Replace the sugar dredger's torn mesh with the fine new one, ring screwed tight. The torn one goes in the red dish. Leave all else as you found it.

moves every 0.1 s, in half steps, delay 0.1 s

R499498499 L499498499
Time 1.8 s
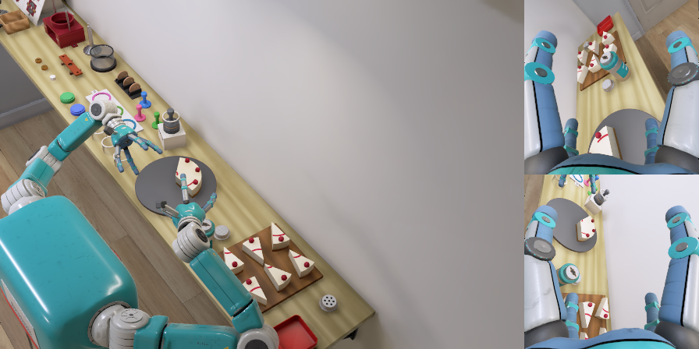C546 R466812524487533594598489517126t500427623i572500623m500572623r428500623e515831429 L422845593563532430429490431126t500573623i573500623m500427623r427500623e337875613

R499494499 L499494499
R499484499e499490501 L499484499e501490499
R499472499e499478501 L499472499e503478497
R497462497e497468500 L499462499e503468497
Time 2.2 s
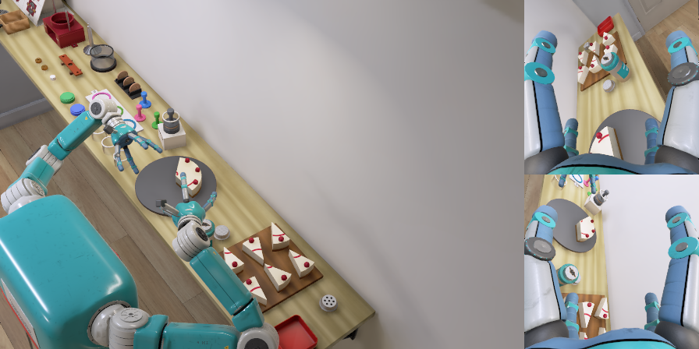C546 R466810524487533594598489517126t500427623i572500623m500572623r428500623e515830429 L422843593563532430429490431126t500573623i573500623m500427623r427500623e337874613

R497452497e499462501 L499452499e504462499
R499446499e499456504 L499446499e506456500
R500452500e499458501 L499450499e501458499
R499458499e497462500 L499456499e500460497
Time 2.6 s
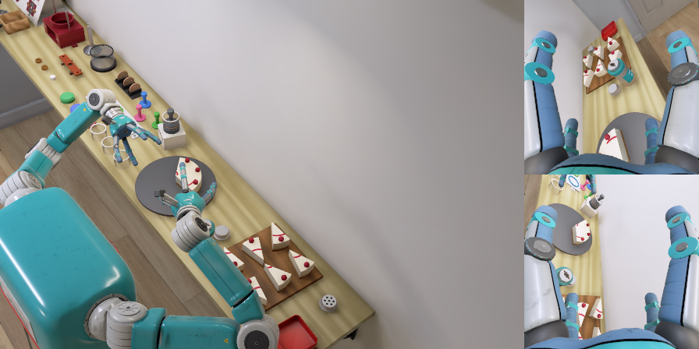C546 R466800524487533594598489517126t500427623i572500623m500572623r428500623e515822430 L422833593563532430429490431126t500573623i573500623m500427623r427500623e338865613

R499458499e499462499 L499458499e500462497
R499456499e499462501 L499458499e501462499
R497458500e499464501 L500460500e501462499
R497458500e499462501 L500458500e501462499
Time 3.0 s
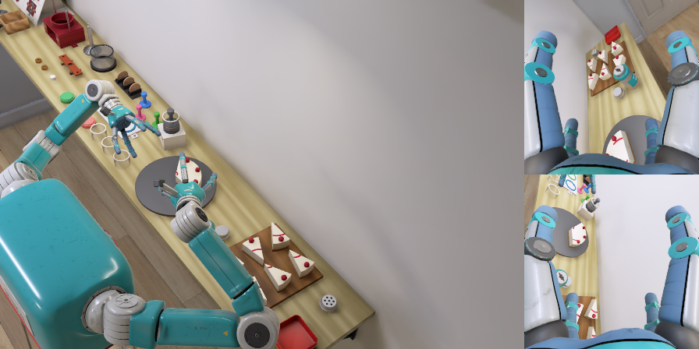C546 R466791524487533594598489517126t500427623i572500623m500572623r428500623e514813430 L422824593563532430429490431126t500573623i573500623m500427623r427500623e338857613

R499460499e499464499 L499458499e500462497
R499458499e499464499 L499458499e500462497
R499458499e499462499 L499458499e499460499
R500458500e499464499 L497460500e499462499
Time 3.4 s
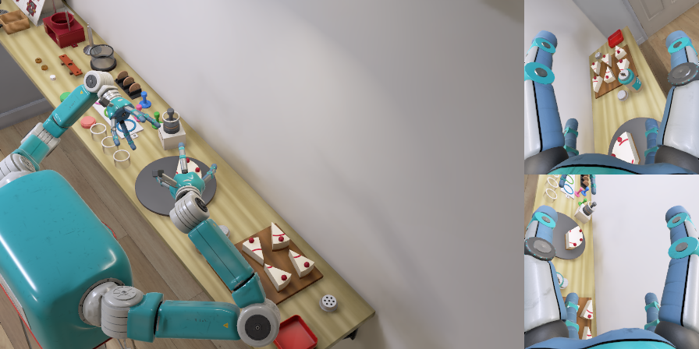C546 R466783524487533594598489517126t500427623i572500623m500572623r428500623e514805430 L422816593563532430429490431126t500573623i573500623m500427623r427500623e339848612

R500460500e500464500 L497460500e500464497
R499458499e500464500 L499458499e501462499
R499458499e500464500 L499456499e501460499
R499458499e500462500 L499458499e500460497
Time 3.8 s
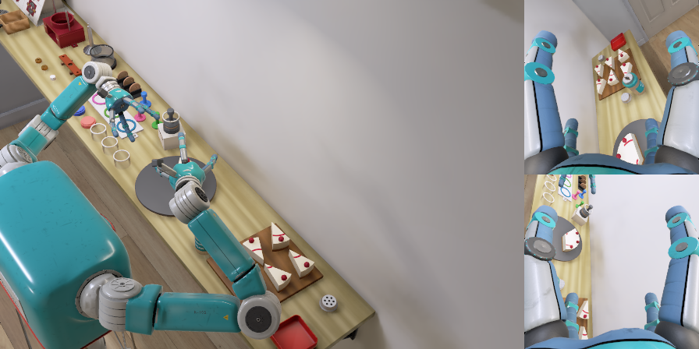C546 R466774524487533594598489517126t500427623i572500623m500572623r428500623e514797430 L422807593563532430429490431126t500573623i573500623m500427623r427500623e339840612

R499462499e500464497 L500464500e499462496
R499474499e500476497 L499474499e497472494
R499486499 L499486499
hold
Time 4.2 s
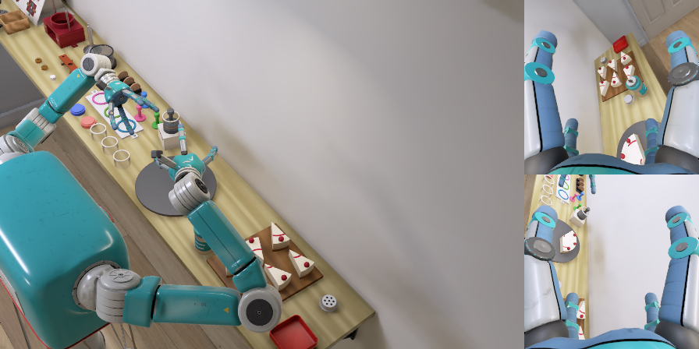C546 R466768524487533594598489517126t500427623i572500623m500572623r428500623e514790430 L422801593563532430429490431126t500573623i573500623m500427623r427500623e338832611

hold
R499496499
hold
hold
L499496499 E488510
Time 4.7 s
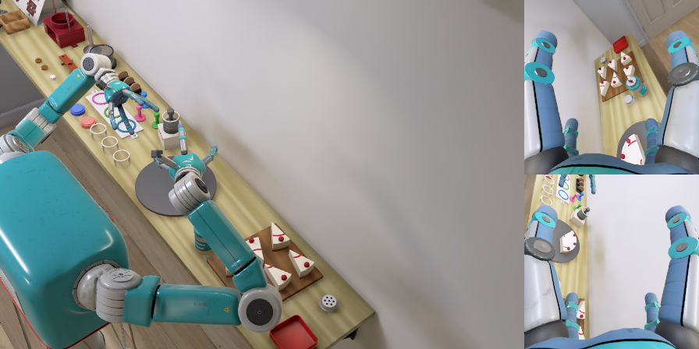C546 R466768524487533594598489517126t500427623i572500623m500572623r428500623e514789430 L422801593563532430429490431126t500573623i573500623m500427623r427500623e338832611

E462532
E433557
E417571
E424565
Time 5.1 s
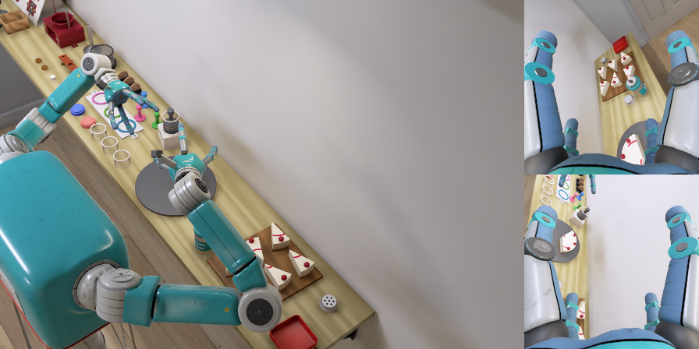C546 R466768524487533594598489517126t500427623i572500623m500572623r428500623e514789430 L422801593563532430429490431126t500573623i573500623m500427623r427500623e338832611

E450543
hold
hold
hold
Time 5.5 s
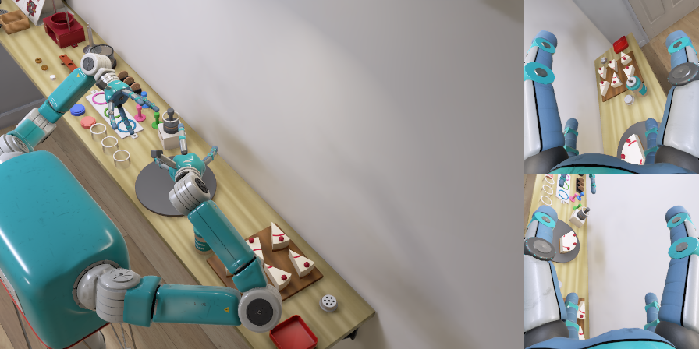C546 R466768524487533594598489517126t500427623i572500623m500572623r428500623e514789430 L422801593563532430429490431126t500573623i573500623m500427623r427500623e338832611

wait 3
Rt500505500i498500499m500498499r499500499
Rt500507500i487500503m500487503
Rt500507500i478500505m500478505
Rt500505500i478500504m500478504r499500500
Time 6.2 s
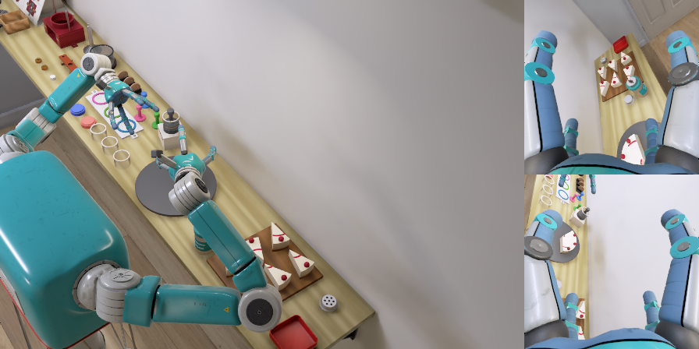C546 R466768524487533594598489517118t500433623i565500625m500565625r427500623e514789430 L422801593563532430429490431126t500573623i573500623m500427623r427500623e338832611

Ri477500502m500477502
Ri482500500m500478500
Ri486500499m500478498
Ri490500498m500478496
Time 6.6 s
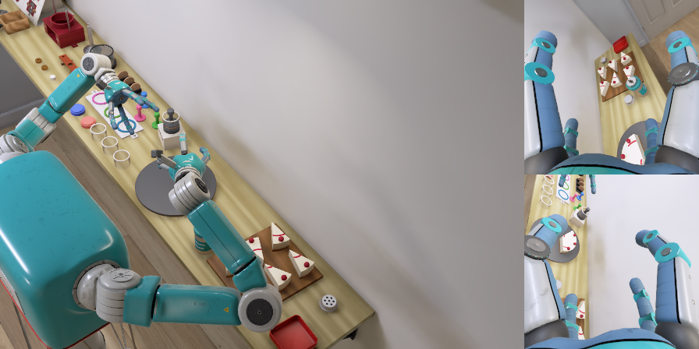C546 R466768524487533594598489517087t500437624i540500628m500538628r426500623e514789430 L422801593563532430429490431126t500573623i573500623m500427623r427500623e338832611

Ri493500497m500479494
Ri494500497m500480493
Ri496500497m500481491
Rm500482489
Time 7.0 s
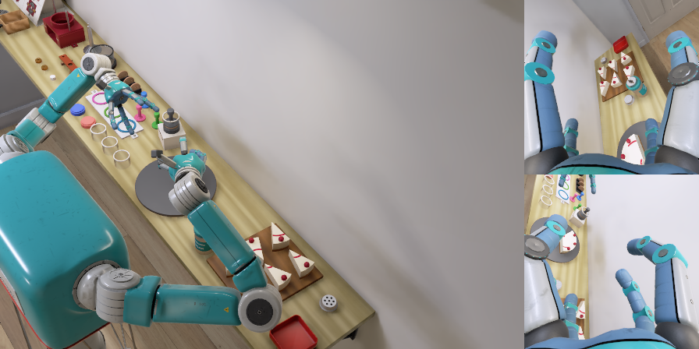C546 R466768524487533594598489517062t500437623i530500624m500513621r426500623e514789430 L422801593563532430429490431126t500573623i573500623m500427623r427500623e338832611

Rm500483488
Rm500484487
R496496498m500486486
Rm500487485
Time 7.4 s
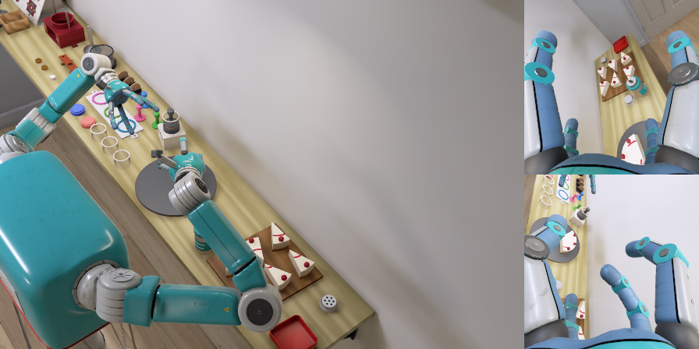C546 R466768524487533594598489517042t500437623i528500623m500492607r426500623e514789430 L422801593563532430429490431126t500573623i573500623m500427623r427500623e338832611

Rm500492487
R499496497m500495489
Rm500498492
Rm500499492
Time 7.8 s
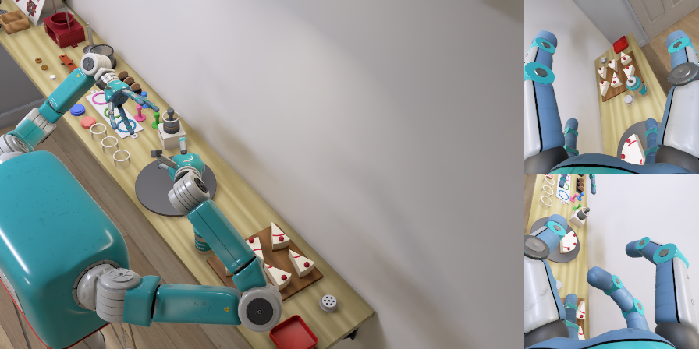C546 R466768524487533594598489517032t500437623i528500623m500482591r426500623e514789430 L422801593563532430429490431126t500573623i573500623m500427623r427500623e338832611

Ri491500502m500500493
R498498499i485500497m500501493
Ri481500492m500501494
Ri481500491m500501496
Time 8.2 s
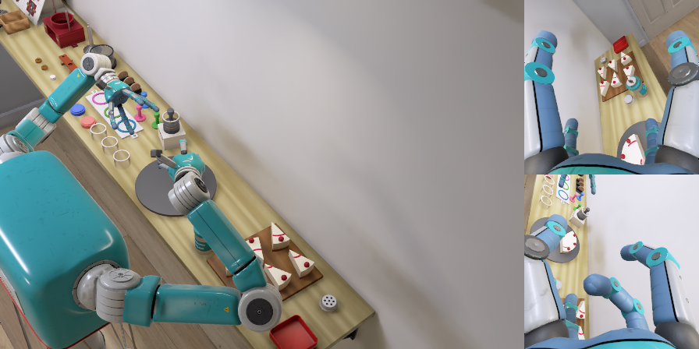C546 R466768524487533594598489517032t500437623i519500622m500482582r426500623e514789430 L422801593563532430429490431126t500573623i573500623m500427623r427500623e338832611

Ri482500489
Ri484500488m500500499
Ri485500487
Ri486500486
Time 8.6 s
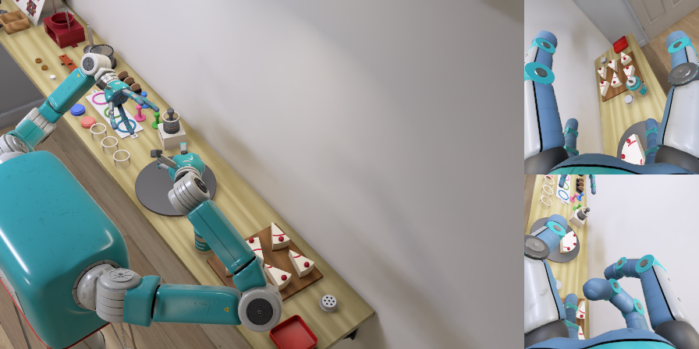C546 R466768524487533594598489517032t500437623i497500609m500483579r426500623e514789430 L422801593563532430429490431126t500573623i573500623m500427623r427500623e338832611

Ri488500485
Ri490500485
Ri493500487
Ri495500488
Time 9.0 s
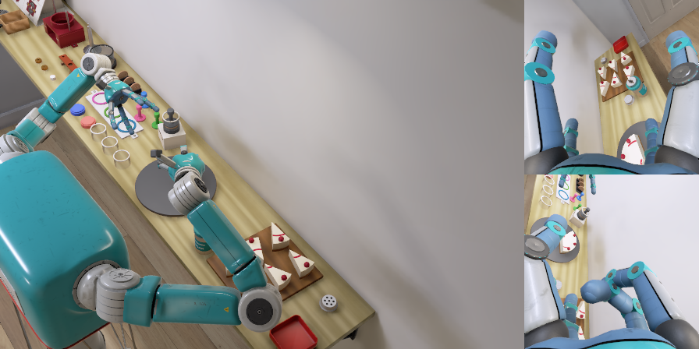C546 R466768524487533594598489517031t500437623i486500597m500482576r426500623e514789430 L422801593563532430429490431126t500573623i573500623m500427623r427500623e338832611

Ri496500489
R498498499503492477500i496500489 L502502496504500500500t500492500i491500500m500509500r509500500
R498498499508478436500i496500489 L507508494512502503500t500488500i488500500m500512500r512500500
R499496497512466405500i496500489 L515516491520504504500t500489500i489500500m500511500r511500500
R499496497515462395500 L520522489526506505500t500495500i500500499m500500499r500500499
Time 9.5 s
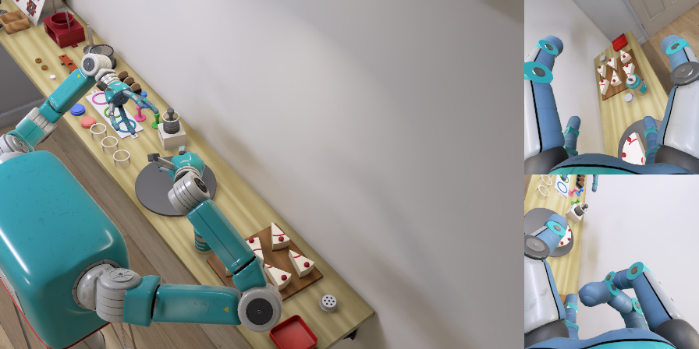C546 R466768524487533594592468523031t500437623i486500593m500481574r426500623e514788429 L423802593563535431428492431117t500565624i565500624m500435624r435500624e339831612

R498496499515462393500i496500489 L523528486531508505500t500492502i485500502m500515502r515500502
R498498499515464395500 L526530485533510505500t500503500i497500500m500503500r503500500
R498498499515464395500 L526532485534510508500t500501499
R499498497515462395500 L526532485535510509500t500500499i502500499m500498499r498500499
